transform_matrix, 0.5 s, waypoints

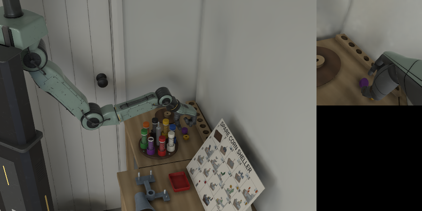R 565 -467 49, 3 -2 -100, 76 -65 4, 24, tips 20 26 149, 20 86 150, 8 53 90, -14 48 80. Base. Camera -1024 -1097 1415, 72 36 -59, 45 -89 1
matrix: 0.647 0.762 0.026 0.565 0.762 -0.647 -0.024 -0.467 -0.002 0.036 -0.999 0.049; gripper: 0.024; thumb: 0.020 0.026 0.149; index: 0.020 0.086 0.150; middle: 0.008 0.053 0.090; ring: -0.014 0.048 0.080
base: 0.000 0.000 0.000

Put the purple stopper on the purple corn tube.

matrix: 0.647 0.762 0.027 0.565 0.762 -0.647 -0.025 -0.468 -0.002 0.037 -0.999 0.028; gripper: 0.012; thumb: 0.020 0.033 0.149; index: 0.021 0.075 0.150; ring: -0.014 0.048 0.079
